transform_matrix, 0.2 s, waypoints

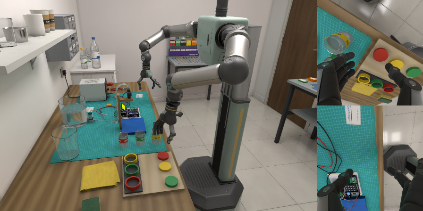R 441 -334 138, 0 0 -100, -100 1 0, 80, tips 0 -50 145, 23 102 129, 0 48 146, -23 102 130. L 430 314 108, 22 3 -97, -43 90 -7, 71, tips 0 45 145, 23 -44 146, 0 -44 146, -23 -43 147. Base. Camera 613 1211 710, -16 -89 -42, -99 17 1
right matrix: -0.013 -1.000 -0.002 0.441 -1.000 0.013 0.003 -0.334 -0.003 0.002 -1.000 0.138; gripper: 0.080; thumb: 0.000 -0.050 0.145; index: 0.023 0.102 0.129; middle: 0.000 0.048 0.146; ring: -0.023 0.102 0.130
left matrix: -0.876 -0.428 0.223 0.430 -0.433 0.901 0.029 0.314 -0.214 -0.071 -0.974 0.108; gripper: 0.071; thumb: 0.000 0.045 0.145; index: 0.023 -0.044 0.146; middle: 0.000 -0.044 0.146; ring: -0.023 -0.043 0.147
base: 0.000 0.000 0.000

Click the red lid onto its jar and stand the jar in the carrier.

right matrix: -0.013 -1.000 -0.002 0.441 -1.000 0.013 0.003 -0.334 -0.003 0.002 -1.000 0.137
left matrix: -0.849 -0.519 0.101 0.433 -0.520 0.854 0.018 0.336 -0.096 -0.037 -0.995 0.094; gripper: 0.072; thumb: 0.000 0.046 0.145; middle: 0.000 -0.044 0.147
